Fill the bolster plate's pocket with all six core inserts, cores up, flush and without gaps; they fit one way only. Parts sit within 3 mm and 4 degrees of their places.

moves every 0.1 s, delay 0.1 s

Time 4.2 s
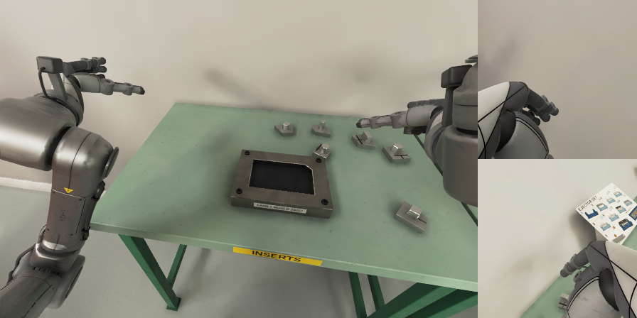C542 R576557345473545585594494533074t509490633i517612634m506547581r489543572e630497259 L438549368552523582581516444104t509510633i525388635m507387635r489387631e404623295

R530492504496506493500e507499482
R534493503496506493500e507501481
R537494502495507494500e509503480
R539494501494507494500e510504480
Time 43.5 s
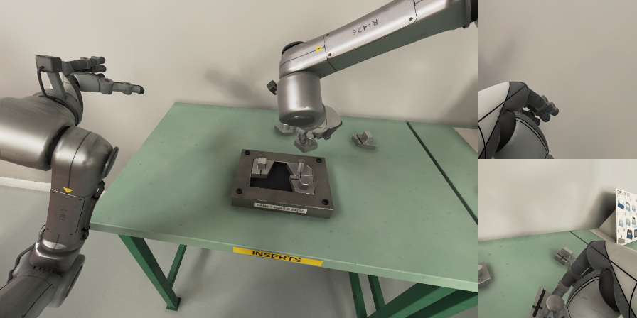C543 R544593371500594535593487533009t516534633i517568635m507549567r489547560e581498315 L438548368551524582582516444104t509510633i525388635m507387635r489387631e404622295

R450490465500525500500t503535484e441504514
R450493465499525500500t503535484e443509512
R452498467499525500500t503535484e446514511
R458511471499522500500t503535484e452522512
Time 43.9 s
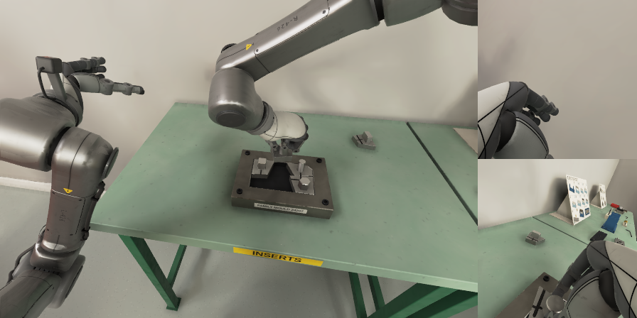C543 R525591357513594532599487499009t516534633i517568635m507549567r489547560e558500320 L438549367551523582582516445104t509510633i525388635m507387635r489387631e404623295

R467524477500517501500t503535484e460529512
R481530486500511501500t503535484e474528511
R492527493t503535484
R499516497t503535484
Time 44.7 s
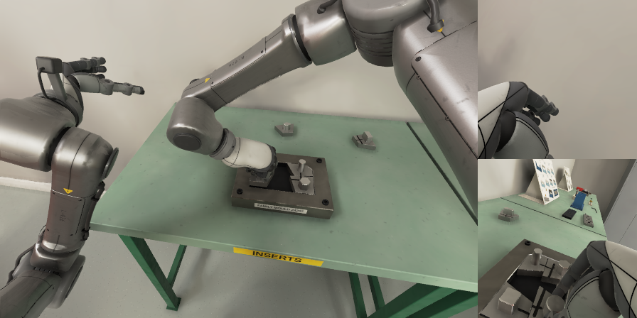C543 R515603351517594529598488482009t516534633i517568635m507549567r489547560e546512325 L438549367552523582582516444104t509510633i525388635m507387635r489387631e404623294

R501500499502500501500t503535484
R502501498503500501500t503535484
R502502498502500501500t503535484
R501502499t503535484
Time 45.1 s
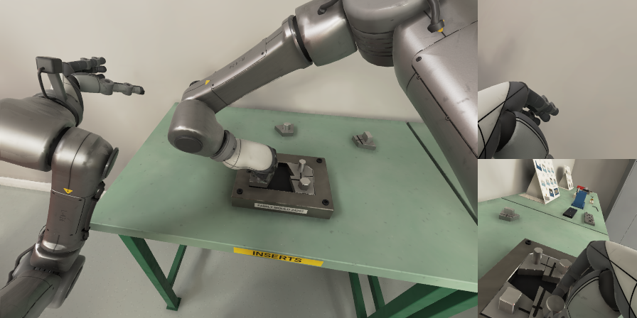C543 R515604351516593532598489482009t516534633i517568635m507549567r489547560e547512325 L438549367552523582582516444104t509510633i525388635m507387635r489387631e404623294

R501504499t503535484i507464482
R501504498t503535484
R501504498t503535484
R500504499t503535484
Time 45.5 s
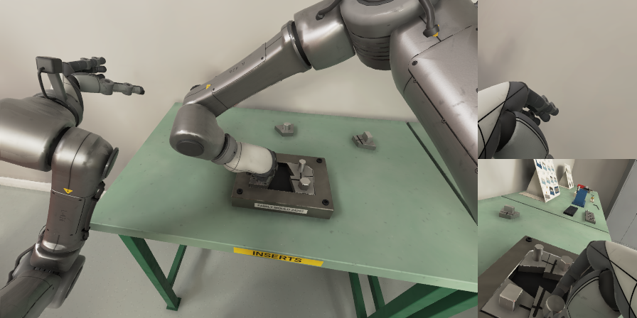C543 R515607351516593532598489482009t516534633i517568635m507549567r489547560e546513325 L438549367552523582582516444104t509510633i525388635m507387635r489387631e404623294

R501504499t503535484
R501504499t503535484
Rt503535484
Rt503535484
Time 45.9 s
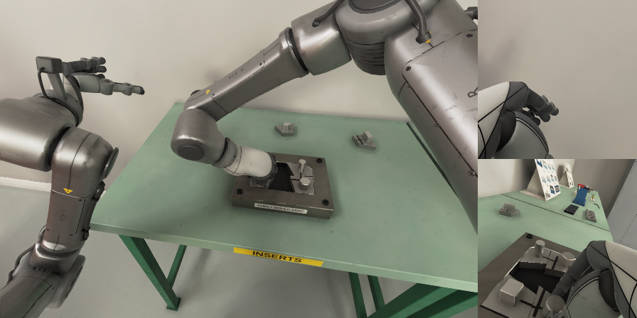C543 R515609351516593532598489482009t516534633i517568635m507549567r489547560e546515326 L438549367552523582582516444104t509510633i525388635m507387635r489387631e404623294

Rt503535484
Rt503535484
R501500499t502530488i506469486
Rt500513496i502486496
R501500498t500499500i501500500
Ri500501500
R501498499
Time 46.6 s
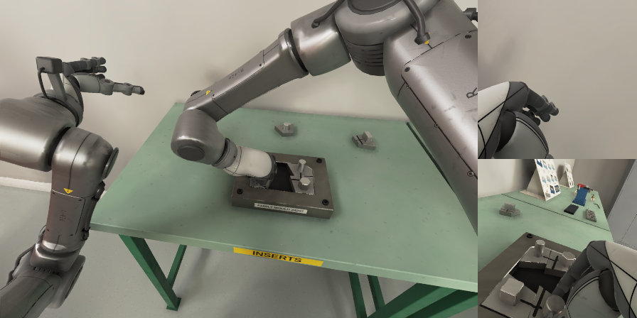C542 R515609351516593532598489482010t516532634i517569635m507549567r489547560e546515326 L438549367552523582582516444104t509510633i525388635m507387635r489387631e404623295

R502485499t500500499i500501500
R504468500t500499500i500501500
R515460505501499501500t499494500i500506500m500500502r500499502
R529462513500498502500t499493501i500507500m500499506r500498506
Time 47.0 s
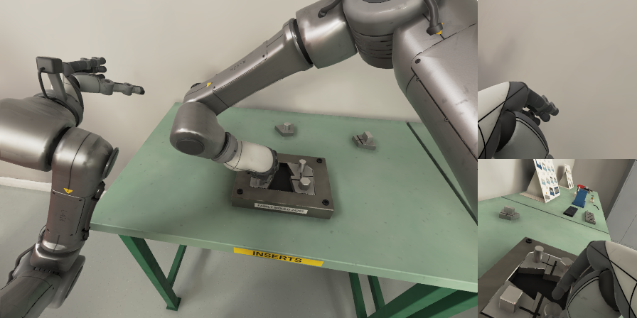C543 R516601351516593532598490482013t515531633i517571635m507549568r489547560e550508323 L438549367552523582582516444104t509510633i525388635m507387635r489387631e404623294

R545477521500498503500i500505500m500499506r500497507
R555494527500498503500m500500506r500498507e549492495
R561505530501497503500m500500506r500499505
R561506530501497503500m500499506
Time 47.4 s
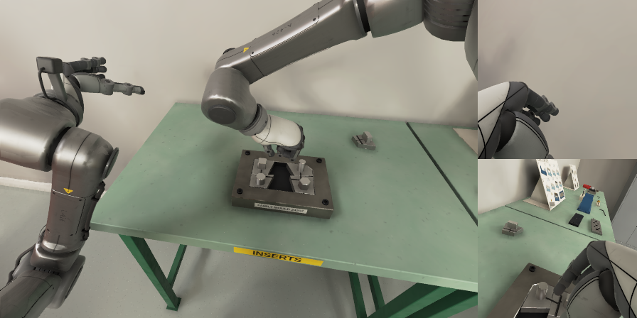C543 R535594361511594532599494485022t514524634i517577635m507548575r489544569e570503321 L438549368552523582581516444104t509510633i525388635m507387635r489387631e404623294

R561506529501497504500m500500502r500500502
R561506528501497504500m500500502
R561506529501497503500
R561507530501497503500e540510489
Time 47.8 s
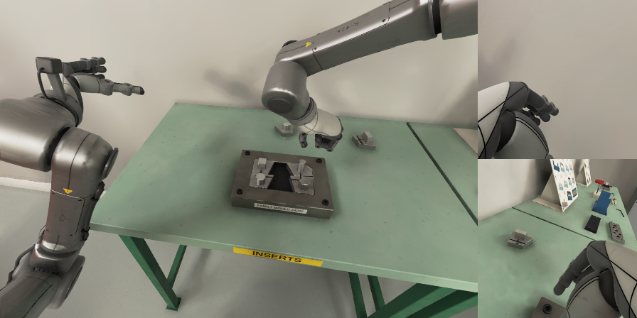C543 R556597372505594533599499489022t514524634i517577635m507547579r489544571e587505317 L438549367552523582581516444104t509510633i525388635m507387635r489387631e404623294

R560507530501497504500e536510488
R560506529501497504500
R561506529501497503500
R561507530501497503500
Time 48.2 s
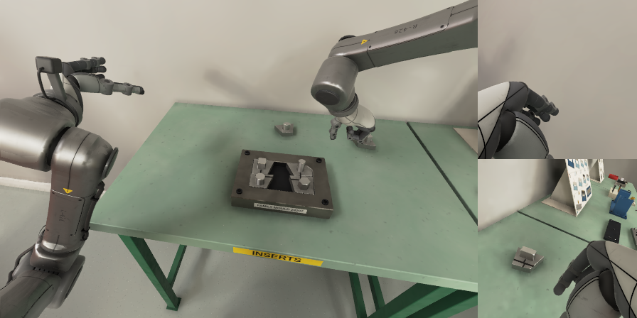C543 R580599384498594533600504493022t514524634i517577635m507547580r489544571e603508312 L438549367552523582581516444104t509510633i525388635m507387635r489387631e404623294

R557508529501497503500
R552508527501497503500
R541509523502498503500
R529510518502499502500
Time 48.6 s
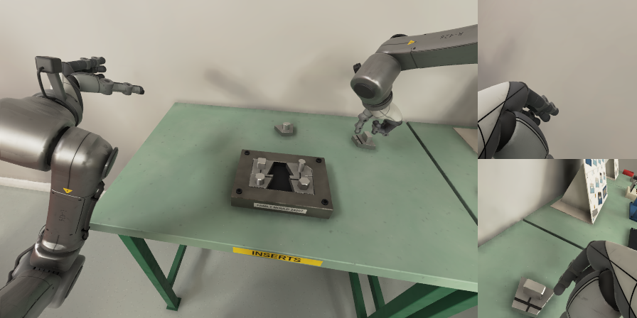C543 R604603396493594533600509497022t514524634i517577635m507547580r489544571e613516309 L438549367552523582581516444104t509510633i525388635m507387635r489387631e404623294

R515507510
R504502504501499500500
hold
hold
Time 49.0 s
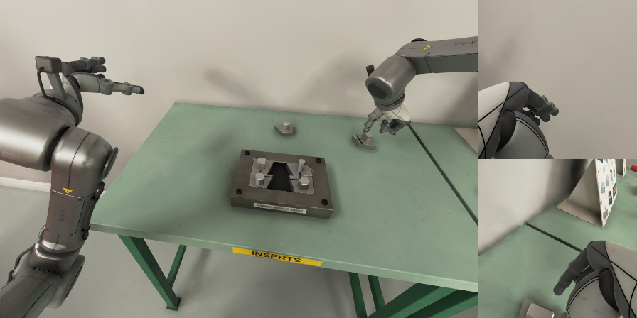C543 R612606401490594534599511499022t514524634i517577635m507547580r489544571e615520309 L438549367552524582581516444104t509510633i525388635m507387635r489387631e404623294

hold
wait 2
R498499499
hold
hold
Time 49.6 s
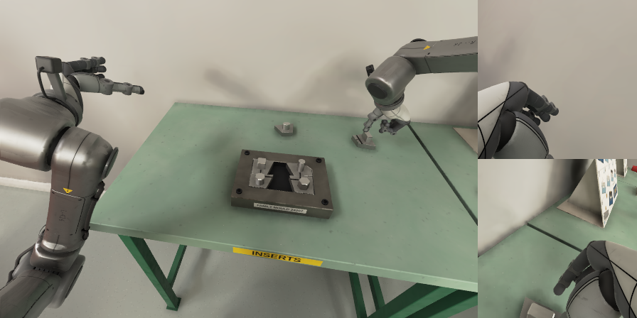C543 R612606401490594534599511499022t514524634i517577635m507547580r489544571e615520309 L438549367552523582582516444104t509510633i525388635m507387635r489387631e404623295

hold
R498509504t501503500i500498500
R497519507t501505500i500495500
R497521508t501505500
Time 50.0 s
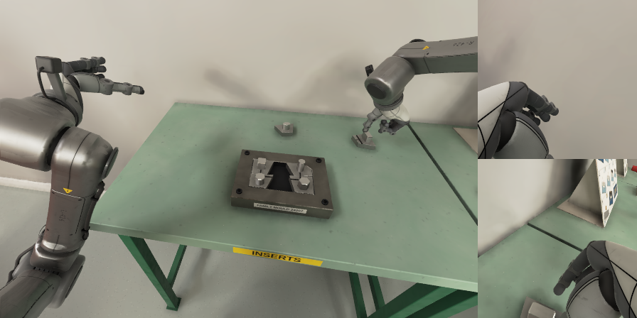C542 R611607402490594534599511499022t514525634i517577635m507547580r489544571e615521310 L438548367552523582582516444104t509510633i525388635m507387635r489387631e404623295

R498515505t501504500i500495500
R499507502t501504500i500495500
Rt501504500i500495500
Rt501504500i500495500
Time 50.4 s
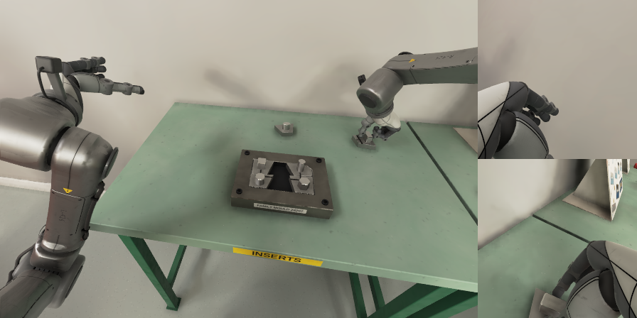C543 R611615404490594534599511499013t515530634i517571636m507547580r489544571e613526313 L438549367552524582582516444104t509510633i525388635m507387635r489387631e404623294

Rt501504500i500495500
Rt501504500i500497500
Rt501504500i500500499
Rt500506499i501492498
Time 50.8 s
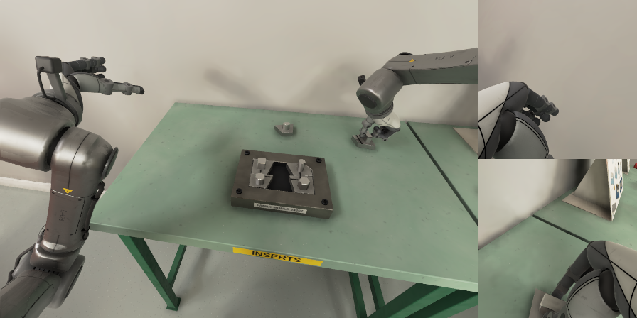C543 R611614405490594534599511499006t516535634i517567636m507547580r489544571e612526313 L438549367552523582582516444104t509510633i525388635m507387635r489387631e404623295

Rt502520493i504477492m500500497r500500497
Rt504532485i507465484
Rt504536482i507463480m500500496r500500497
Rt505537481i507463480m500500497r500500497
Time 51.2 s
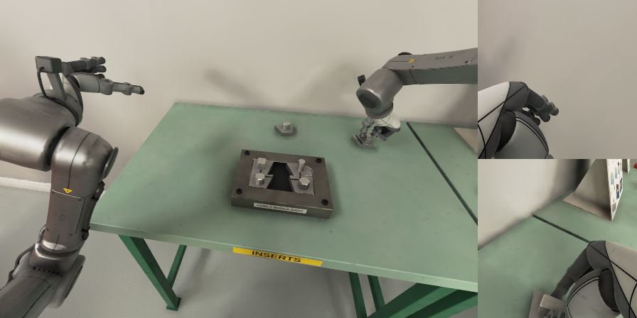C543 R611615405490594534599511499003t516536634i517564635m507547577r489544569e612526313 L438549367552523582582516444104t509510633i525388635m507387635r489387631e404623294

Rt505538482m500500497r500500497
Rt504537482i507464481m500500497r500500497
Rt505537482m500500497r500501497
Rt505538481m500500497r500501497
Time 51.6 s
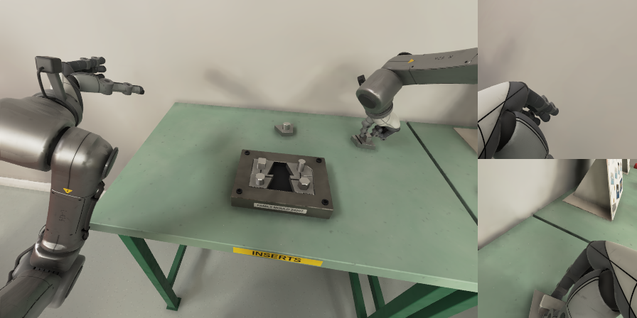C543 R611615405490594534599511499003t516536634i517563635m507548573r489544564e612526313 L438549367552523582582516444104t509510633i525388635m507387635r489387631e404623294

Rt505538481m500500497r500501497
R501499498t505538481m500500497
R501498498t505538482m500500497r500501498
R501498498t505538482m500501497
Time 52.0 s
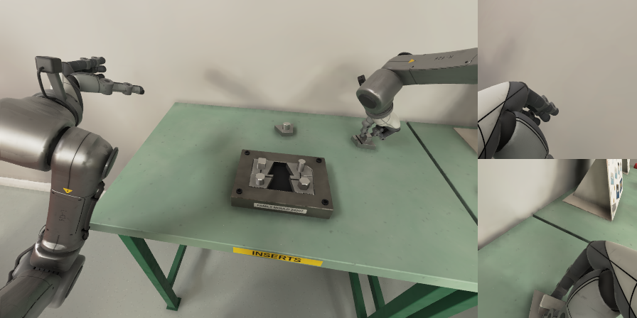C543 R611615405490594534599511499003t516536634i517564635m507548570r489545562e613526313 L438549367552523582582516444104t509510633i525388635m507387635r489387631e404623294

Rt505538482r500502499
Rt505538481
Rt505538481
R497491497500502500500t505538481
R492477493500505500500t505538481e493486500
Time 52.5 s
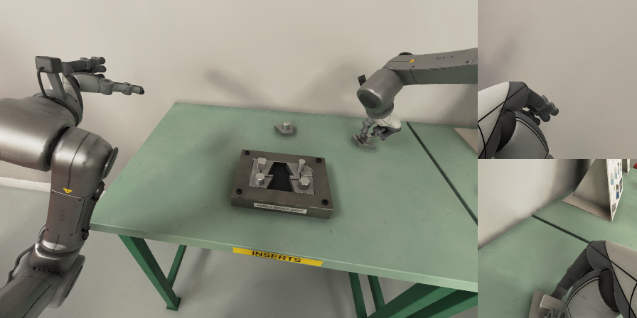C543 R611614404490594534599511499004t516536634i517564635m507549568r489547560e613526313 L438549367552523582582516444104t509510633i525388635m507387635r489387631e404623294

R481467486500511500500t505537482
R467465477500519500500t505537482
R456472470500524500500t505537482
R451481468500527500500t505537482
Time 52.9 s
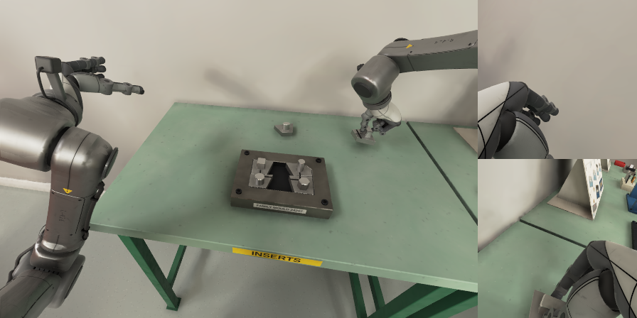C543 R604605399495593535598511484003t516537634i517564635m507549567r489547560e609518312 L438548367551523582582516444104t509510633i525388635m507387635r489387631e403623294

R452487468499528500500t505537482
R452489468499528500500t505537482
R452489468499528500500t505537482
R452489467499529500500t505537482
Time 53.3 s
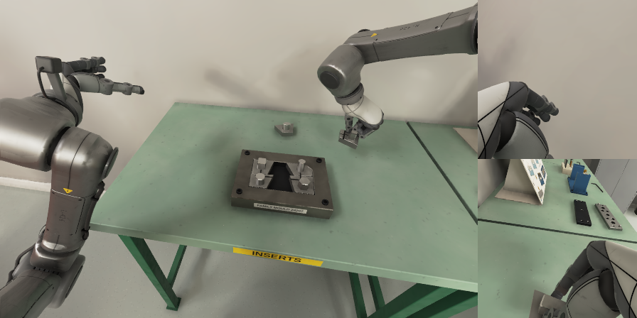C543 R586599387509593535585511448003t516537634i517564635m507549567r489547560e599514317 L438549367551524582582516444104t509510633i525388635m507387635r489387631e404623294

R452488467499529501500t505537482e471502513
R452489468499528501500t505537482e473502511
R452489468500528500500t505537482e475504510
R453489468500528500500t505537482e478505509
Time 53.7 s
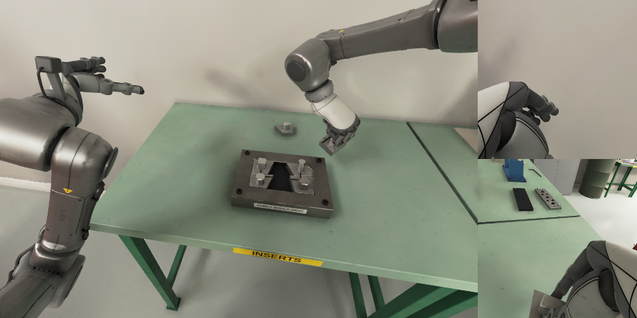C543 R567595374522593528558511419003t516537634i517564635m507549567r489547560e588514321 L438549367551523582582516444104t509510633i525388635m507387635r489387631e404623294

R453489468499528501500t505537482e480505508
R454489468499529501500t505537482e482504507
R453489468500529501500t505537482e484504506
R453489468500528501500t505537482e487503504
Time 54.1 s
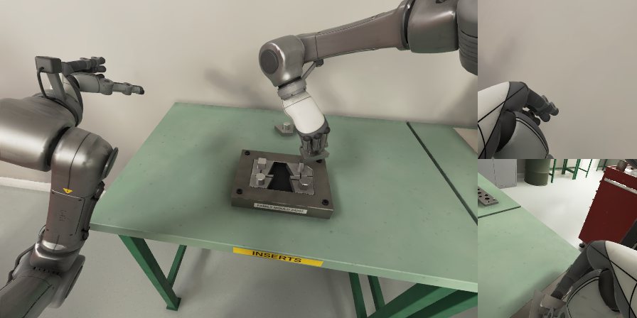C543 R548592361531593518522511403003t516537634i517564635m507549567r489547560e581515324 L438549367552523582582516444104t509510633i525388635m507387635r489387631e404623294

R459499472499525501500t505537482e489507505
R468517477499521501500t505537482e491514507
R479530484499514501500t505537482
R490532491500507501500t505537482
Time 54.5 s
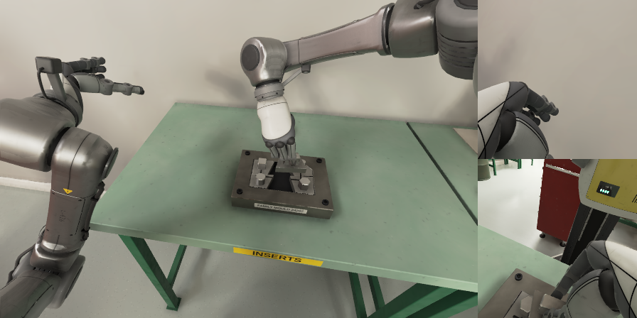C543 R532593350536593506488511401003t516537634i517564635m507549567r489547560e576517326 L438549367552523582582516444104t509510633i525388635m507387635r489387631e404623294

R497522496t505537481
R500509498t505537481
Rt505537482
Rt505537482
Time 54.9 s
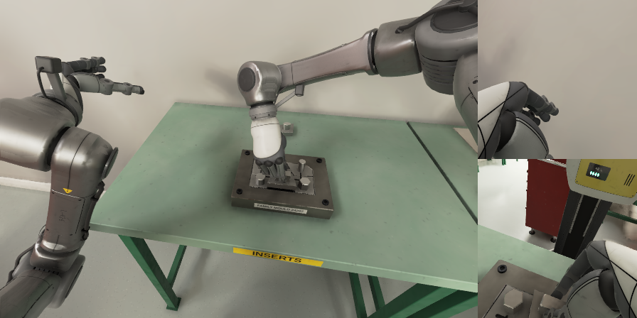C543 R529603348535593504482511402003t516537634i517564636m507549567r489547560e575522327 L438549367552523582582516444104t509510633i525388635m507387635r489387631e404623294

Rt505537482
R500499499499500501500t505537482
R501500500497500501500t505537482
R501501500496500501500t505537482
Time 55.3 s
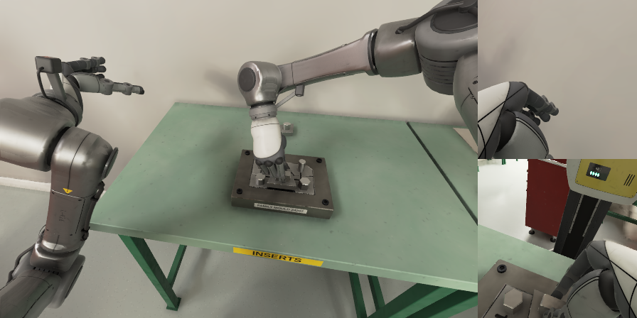C543 R529603348534594503482510402003t516537634i517564636m507549567r489547560e576523328 L438549367552523582582516444104t509510633i525388635m507387635r489387631e404623294

R501502499t505537482
R501503499t505537482
R501503499t505537482
R500503499t505537482
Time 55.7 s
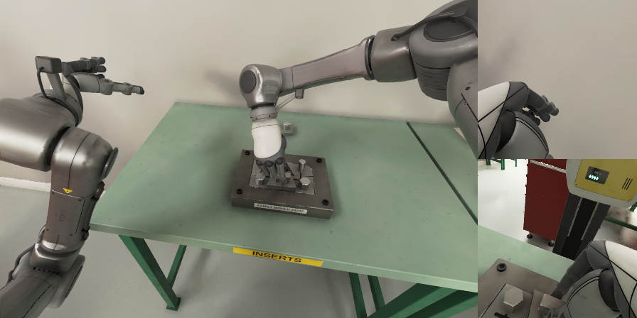C543 R529605348534594500482506402003t516537634i517564636m507549567r489547560e575525328 L438549367552523582582516444104t509510633i525388635m507387635r489387631e404623294

R500504498t505537482
R500504498t505537482
R500504498t505537482
R500502499t505537482
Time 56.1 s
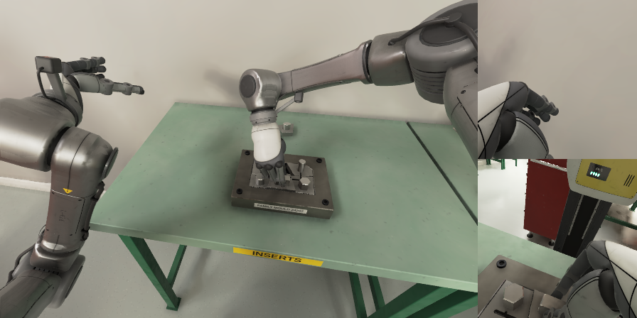C543 R529608348534594500482506402003t516537634i517564636m507549567r489547560e575526329 L438549367552523582582516444104t509510633i525388635m507387635r489387631e404623294

R500500499t505537482
Rt505537482
Rt505537482
Rt505537482
R501499499t503525490i504475489
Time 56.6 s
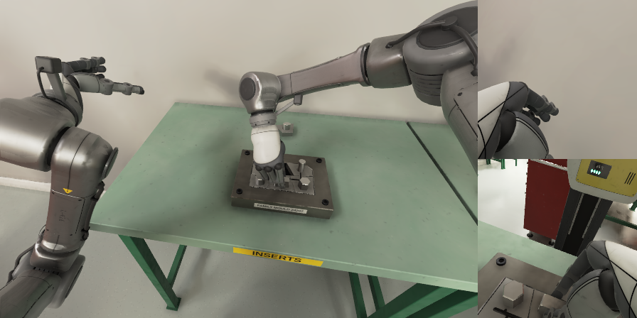C543 R529609348534594500482506402003t516537634i517564636m507549567r489547560e575527329 L438549367552523582582516444104t509510633i525388635m507387635r489387631e404623294

R501500499t501506498i501494498
Rt500499500i499500500
Ri498500500
R500494498t500499500i499500500
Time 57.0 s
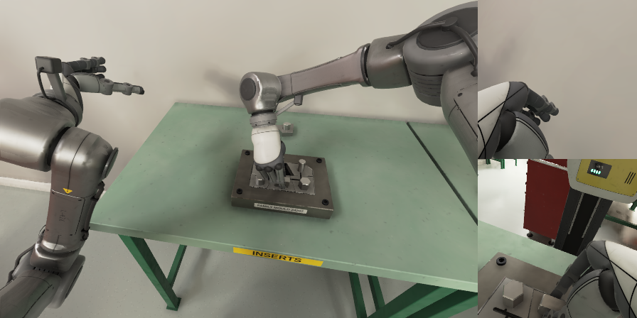C543 R529609349534594500481507402006t516535634i518566636m507549567r489547560e575527329 L438549367552523582582516444104t509510633i525388635m507387635r489387631e404623294

R500480499i499501500
R500464499t500498499i499503499
R501453499t499494500i499507499m500499505r500498504
R501451499t498491500i499509499r500497507
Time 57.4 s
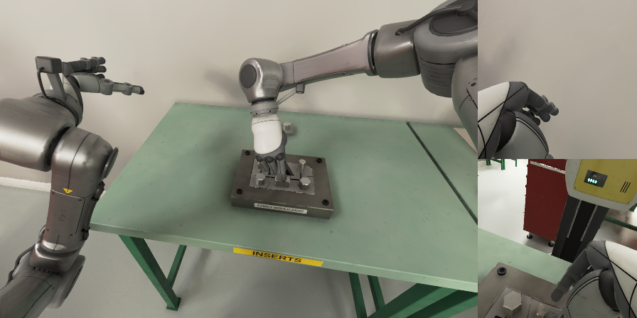C543 R529599348534594500482507402009t516534634i517568635m507549568r489547560e576523328 L438549367552523582582516444104t509510633i525388635m507387635r489387631e404623294

R501458499t498490500i499510500m499499508r500497507e498479493
R501471499t498490500i500510500r500499506
R502485499m500501504r500500504
Rm500500502r500500503
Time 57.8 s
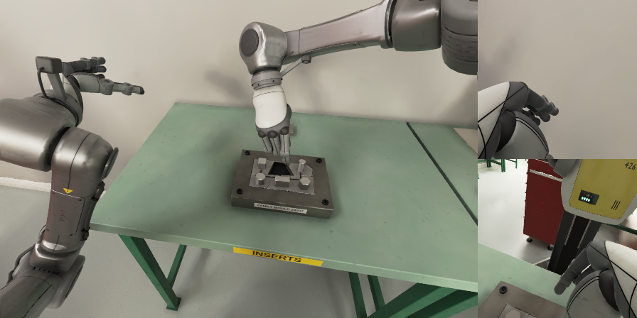C543 R529584349534594500482507402028t514520634i516582635m507547576r489544570e577513324 L438549367552523582582516444104t509510633i525388635m507387635r489387631e404623295

Rm500500504
R500500499
R501500501500498501500t501504500i500498500m500500502
R502501507500489502500t501505500i500496500
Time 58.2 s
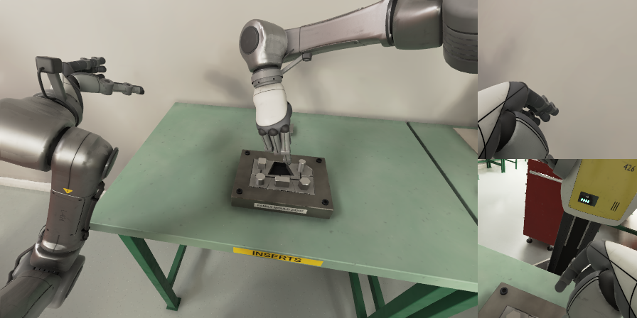C543 R529584349533594500483506402029t514520634i516582635m507547580r489544571e576514324 L438549367552523582582516444104t509510633i525388635m507387635r489387631e404623294

R504503513500479504500i500496500
R505505519500471505500t501503500i500496500
R506505522499466506500t499500500i500499500e484502503
R506506524498463506500t501511498i501489498m500500499r500500499e481496501
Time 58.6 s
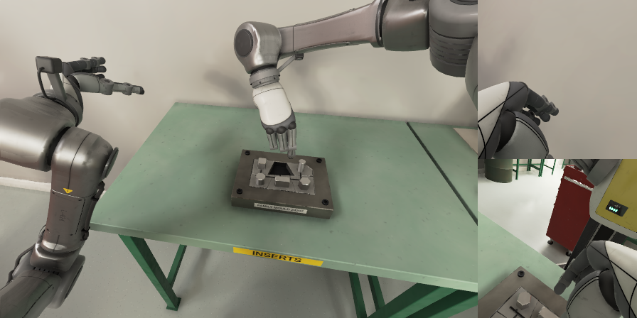C543 R531586357524596510519505402022t514524634i516578635m507547580r489544571e572515326 L438549367552523582582516444104t509510633i525388635m507387635r489387631e404623294

R507505525497463506500t500500501i500499500m500500501r500500501e483495500
R507505526497463506500t500504500i500496500m500499500r500499500
R507506526497463505500t499496501i499503501m500500501r500500501
R506507526496462504500
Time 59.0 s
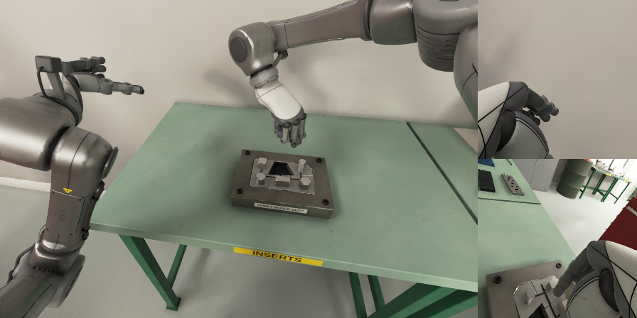C543 R533589368509599514565504424016t515528634i517574635m507547580r489543571e568514326 L438548367552523582582516444104t509510633i525388635m507387635r489387631e404622295

R506506527495462503500
R506506527495463503500
R506506527495463503500
R506506527494463501500
